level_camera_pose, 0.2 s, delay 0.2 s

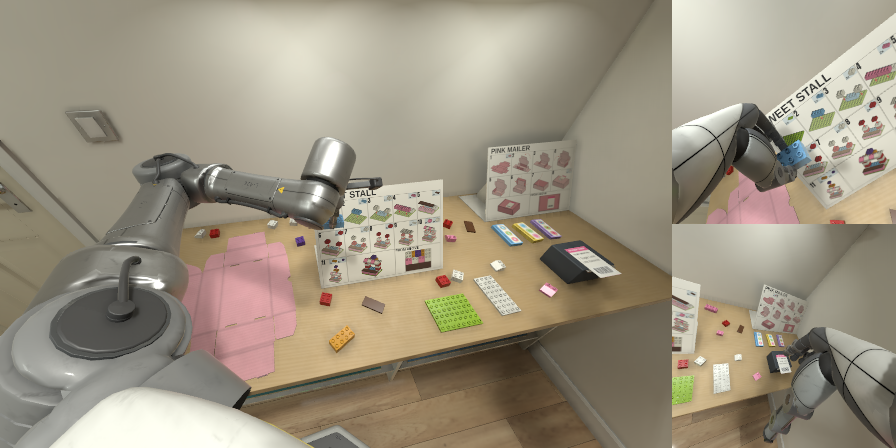R 535 204 240, 0 100 0, 48 0 88, 104, tips 9 -10 133, 25 112 135, 7 113 135, -11 113 131. L -12 384 458, 0 100 0, 15 0 -99, 14, tips 15 -29 134, 17 -70 135, 7 -48 68, -11 -46 60. Base. Head 29 41. Camera 638, 0 66 75, 100 0 0
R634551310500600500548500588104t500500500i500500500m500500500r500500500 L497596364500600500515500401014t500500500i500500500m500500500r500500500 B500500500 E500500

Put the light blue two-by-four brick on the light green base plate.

L521597355500600500522500403000t502471490i505529489
